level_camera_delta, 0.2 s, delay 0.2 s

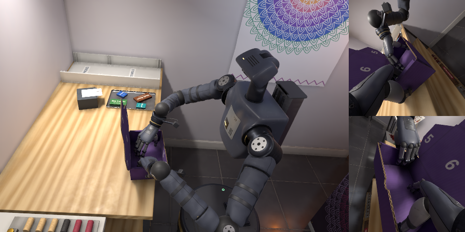R -43 968 914, -2 100 -2, -59 -3 -81, 96, tips 14 -9 122, 22 106 124, 4 104 126, -13 107 122, -28 103 103. L -37 949 751, -30 95 8, 11 12 -99, 5, tips 15 -39 123, 21 -58 125, 4 -59 125, -12 -60 121, -28 -60 109. Base. Camera 1834, 6 62 78, 100 -9 0

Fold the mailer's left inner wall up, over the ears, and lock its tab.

R502515503503501496499t506500501i500501500m499494502r500500500l500501499 L499505501495496511495t501487495i499504498m500503499r500501500l501502500
